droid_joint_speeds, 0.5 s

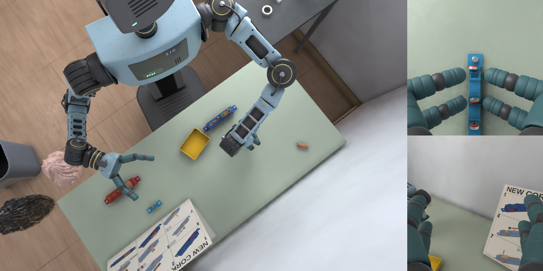R joints -17 23 33 144 -92 60 -124, 424 -221 331, 74 67 -8, 67 -74 4, 112, tips 19 -66 131, 19 66 131, -19 66 131, -19 -66 131. L joints 84 26 -115 90 -104 96 79, 436 217 31, -10 55 -83, 99 17 0, 17, tips 19 17 109, 19 -17 109, -19 -17 109, -19 17 109. Torso joints 690. Base. Camera 503 -39 1221, -12 6 -99, 45 89 0

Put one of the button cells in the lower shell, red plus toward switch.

[0.00, 0.00, 0.00, 0.00, 0.00, 0.00, 0.00, 0.00, 0.000, 0.000, 0.000, 0.000, 0.000, 0.000, 0.000, 0.000, 0.000, 0.000, 0.000, 0.000, -0.01, -0.01, 0.00, -0.01, -0.01, -0.01, 0.00, 0.90, 0.000, -0.010, 0.000, 0.000, 0.010, 0.000, 0.000, 0.010, 0.000, 0.000, -0.010, 0.000, 0.000, 0.000, 0.000, 0.000]
